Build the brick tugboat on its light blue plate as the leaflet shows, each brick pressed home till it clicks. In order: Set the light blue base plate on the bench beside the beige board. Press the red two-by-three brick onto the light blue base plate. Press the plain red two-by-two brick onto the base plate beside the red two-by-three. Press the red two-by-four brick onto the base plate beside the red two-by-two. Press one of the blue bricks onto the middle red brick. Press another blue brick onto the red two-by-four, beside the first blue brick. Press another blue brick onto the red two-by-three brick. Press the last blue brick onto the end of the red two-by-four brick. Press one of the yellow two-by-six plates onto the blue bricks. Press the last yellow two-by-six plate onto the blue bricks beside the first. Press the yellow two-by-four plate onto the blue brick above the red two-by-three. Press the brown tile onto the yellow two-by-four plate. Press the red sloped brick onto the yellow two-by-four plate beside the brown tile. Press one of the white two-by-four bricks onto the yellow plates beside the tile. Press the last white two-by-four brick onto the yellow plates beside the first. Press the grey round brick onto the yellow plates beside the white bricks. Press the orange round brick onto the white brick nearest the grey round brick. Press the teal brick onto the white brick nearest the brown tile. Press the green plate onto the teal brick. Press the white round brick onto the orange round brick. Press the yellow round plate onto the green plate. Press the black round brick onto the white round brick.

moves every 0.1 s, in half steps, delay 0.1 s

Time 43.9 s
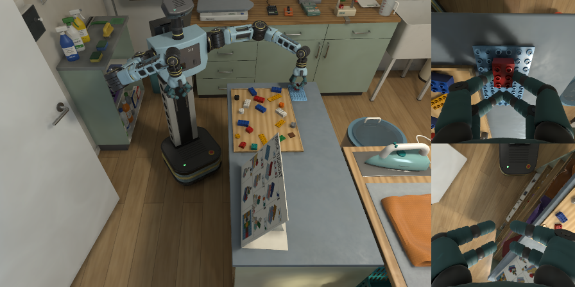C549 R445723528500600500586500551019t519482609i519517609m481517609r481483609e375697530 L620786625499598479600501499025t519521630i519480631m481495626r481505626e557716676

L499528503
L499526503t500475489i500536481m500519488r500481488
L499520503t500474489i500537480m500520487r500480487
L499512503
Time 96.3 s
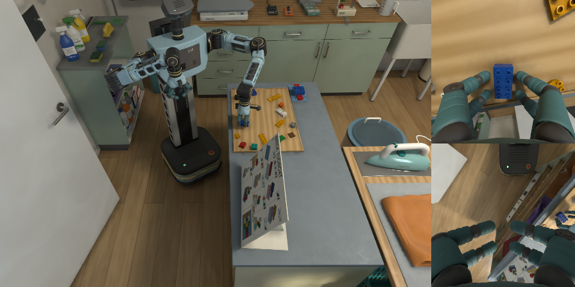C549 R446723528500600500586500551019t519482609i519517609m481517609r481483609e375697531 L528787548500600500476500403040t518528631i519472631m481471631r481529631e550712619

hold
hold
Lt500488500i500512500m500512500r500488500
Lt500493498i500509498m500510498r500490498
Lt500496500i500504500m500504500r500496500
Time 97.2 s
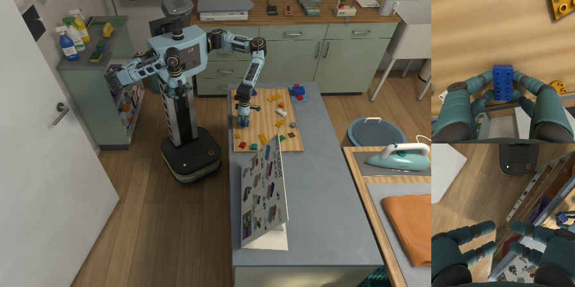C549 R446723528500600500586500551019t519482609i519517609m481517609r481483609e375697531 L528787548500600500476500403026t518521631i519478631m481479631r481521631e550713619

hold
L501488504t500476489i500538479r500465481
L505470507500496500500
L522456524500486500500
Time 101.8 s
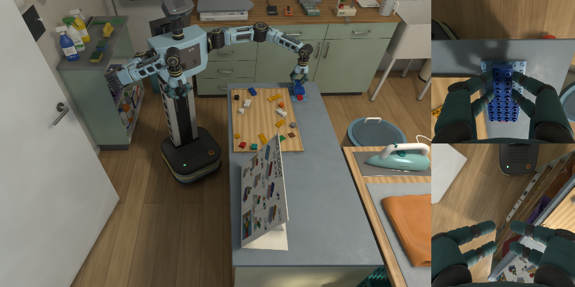C549 R446723528500600500586500551019t519482609i519517609m481517609r481483609e375697531 L621782631498600500600502498025t518519630i519478631m481479631r481520630e558716672

L498516501
L498522501
L498528501
hold
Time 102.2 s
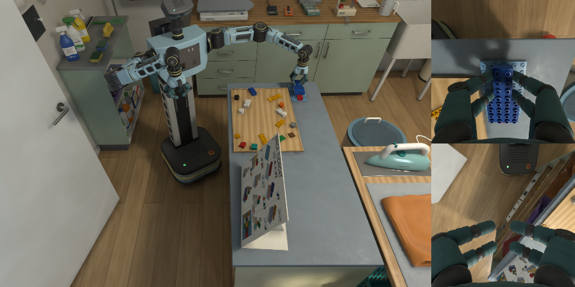C549 R445723528500600500586500551019t519482609i519517609m481517609r481483609e375697530 L621783631498600500600502498025t518520630i519479631m481479631r481520630e558717672

Lt500476489i500536480
L498516501
L498510501501500502500
L498504501
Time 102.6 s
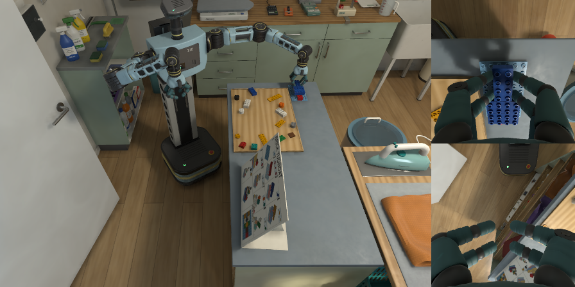C549 R445723528500600500586500551019t519482609i519517609m481517609r481483609e375697530 L620783631498600500600502498025t518520630i519479630m481480630r481520630e558717672

L498500501
hold
hold
hold
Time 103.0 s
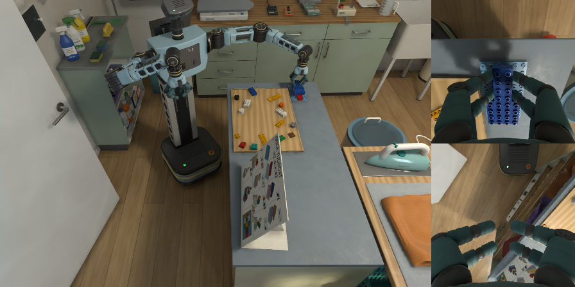C549 R446723528500600500586500551019t519482609i519517609m481517609r481483609e375697530 L621783631498600500600502498025t518520630i519479631m481479630r481520630e558717672

L498498501
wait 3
Lt500479491i500532485m500531485r500469485
Lt500491497i500514495m500514495r500486495
Lt500501500i500499500m500499500r500501500
Lt500503500i500497500m500497500r500503500
Lt500505500i500496500m500496500r500505500
Li500496500m500496500
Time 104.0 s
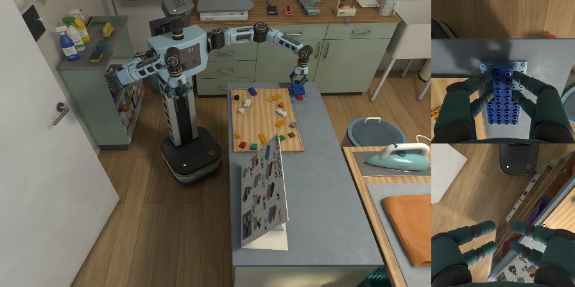C549 R446723528500600500586500551019t519482609i519517609m481517609r481483609e375697531 L621783631498600500600502498031t518523630i519476631m481476631r481523631e558717672

Li500498500
Lt500502500i500498500r500502500
Lt500502500r500502500
L496484501499500498500m500499500
L496466501500500496500t500502500i500499500
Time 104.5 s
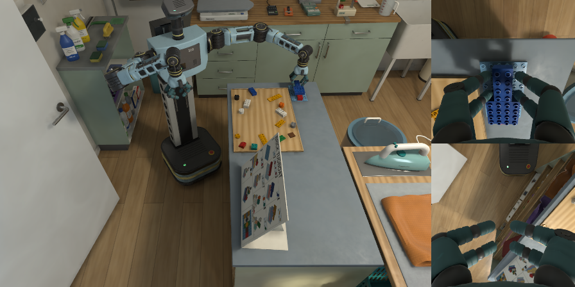C549 R446723528500600500586500551019t519482609i519517609m481517609r481483609e375697531 L621783631498600500600502498038t518527630i519473631m481473631r481527631e558717672

L496452501t500501500
L496450501500500496500t500501500m500499500
L496462500t500500501
hold
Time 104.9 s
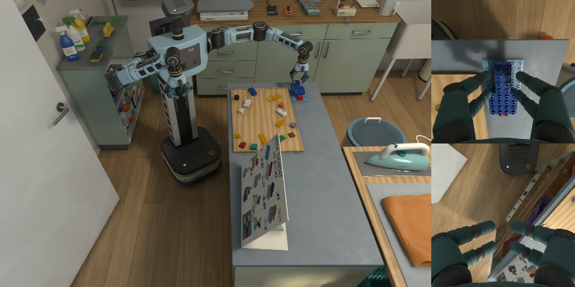C549 R446723528500600500586500551019t519482609i519517609m481517609r481483609e375697531 L621777631500600500600500498039t518528630i519472631m481472631r481527631e557716674

hold
L498496501
hold
hold
L480488497496508501500t500504500i500496500m500496500r500504500
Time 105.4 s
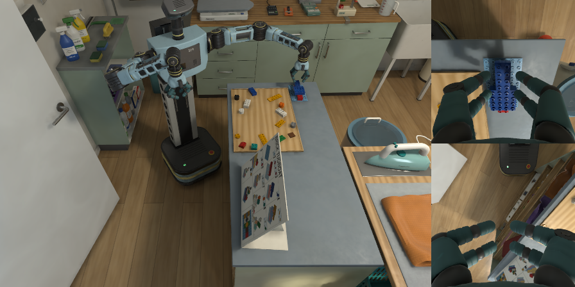C549 R446723528500600500586500551019t519482609i519517609m481517609r481483609e375697531 L621775631500600500600500498039t518528631i519472631m481472631r481527631e557715675

L457482493492518501500t500516500i500484500m500485500r500516500
L416482488484534502500t500516500i500484500m500484500r500516500
L379488482478550504500
L346496478471566509500
